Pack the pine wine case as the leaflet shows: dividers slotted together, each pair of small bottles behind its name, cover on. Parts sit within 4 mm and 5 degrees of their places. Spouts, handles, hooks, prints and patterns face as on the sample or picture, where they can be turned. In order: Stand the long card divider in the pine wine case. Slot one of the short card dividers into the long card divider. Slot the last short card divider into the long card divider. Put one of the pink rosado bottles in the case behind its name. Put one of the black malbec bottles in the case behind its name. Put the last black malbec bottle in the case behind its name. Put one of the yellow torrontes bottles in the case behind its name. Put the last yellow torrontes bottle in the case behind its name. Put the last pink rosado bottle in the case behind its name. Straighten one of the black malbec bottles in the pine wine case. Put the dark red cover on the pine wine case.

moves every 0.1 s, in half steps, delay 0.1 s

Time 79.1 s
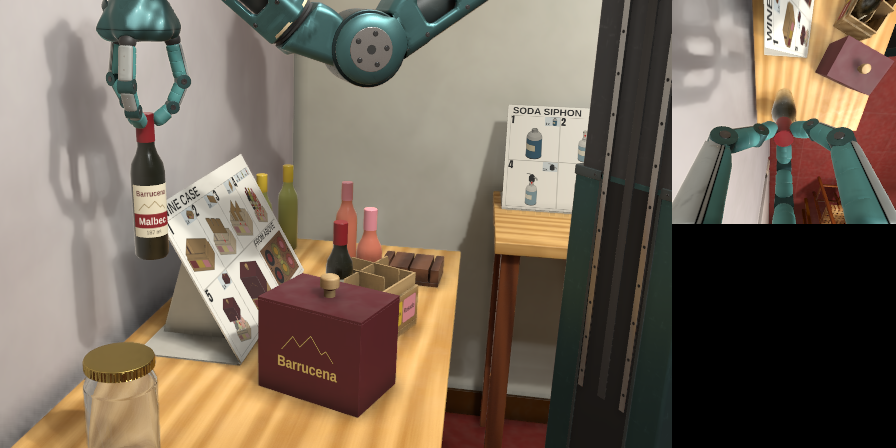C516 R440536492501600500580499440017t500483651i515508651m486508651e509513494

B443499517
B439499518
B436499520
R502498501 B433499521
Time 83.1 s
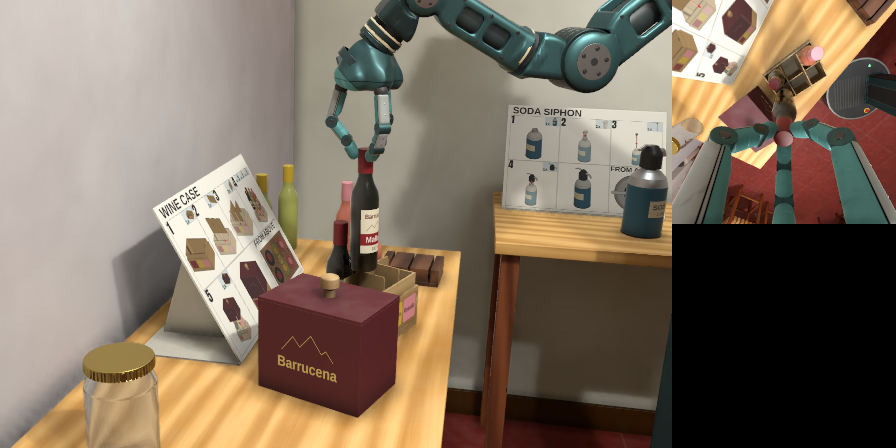C516 R510553532500600500599500489017t500483651i515508651m486508651e589519541

Ri478486485
R503500499i478486485
R504504500502498501500i478485485
R506508501i478485485
R506512501i478485485
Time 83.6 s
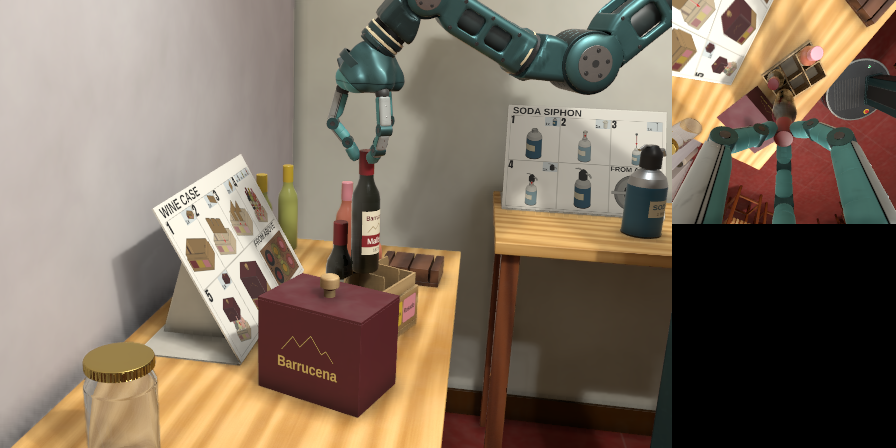C516 R511554533500600501600500490017t500483651i514508651m486508651e589519541

R504526500i479485485
R504540500i479485485
R504550502i479485485
R502556505499498502500i479485485
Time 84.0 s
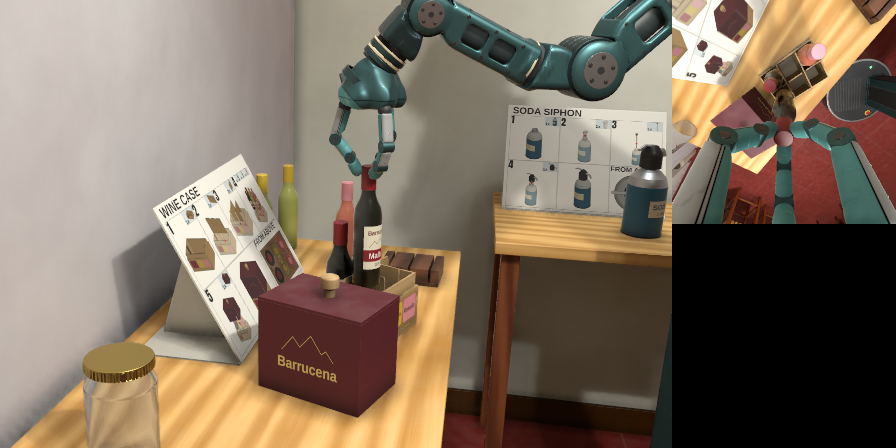C516 R512561533500600501600500490017t500483651i515508651m486508651e592522541

R502562505i479485485
R504566502i479485485
R501564498i479485485
R499556497500498500500i479485485
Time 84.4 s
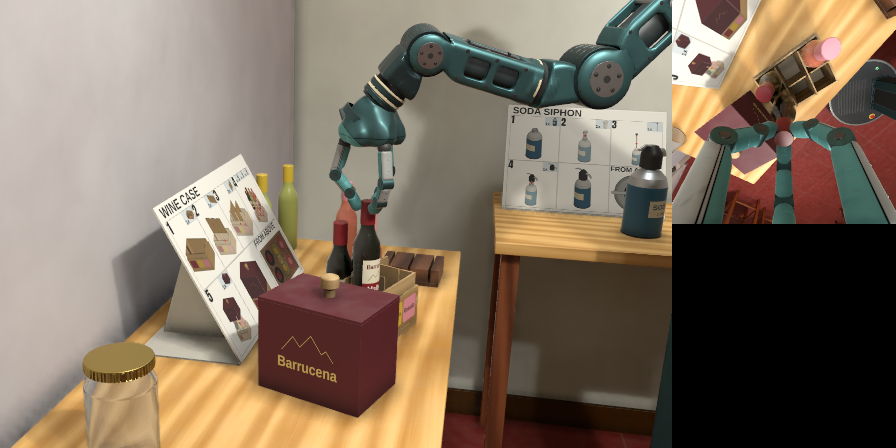C516 R512575533499600500600501491017t500483651i515508651m486508651e595525542

R499540497i479485485
R499526497i479485485
Ri479485485
R500500500i479485485
